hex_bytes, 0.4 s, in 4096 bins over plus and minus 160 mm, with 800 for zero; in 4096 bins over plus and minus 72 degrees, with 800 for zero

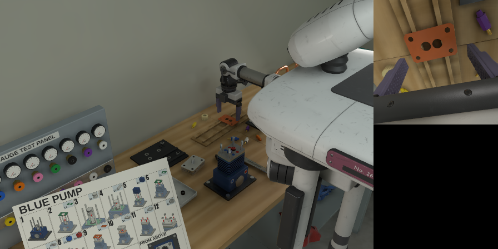R 155 872 1430, 1 100 0, 71 -1 -71, 96. Base. Camera 1751, -2 54 84, 100 3 0

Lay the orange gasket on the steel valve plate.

8637C88C57FB7FF7F11F8800800800
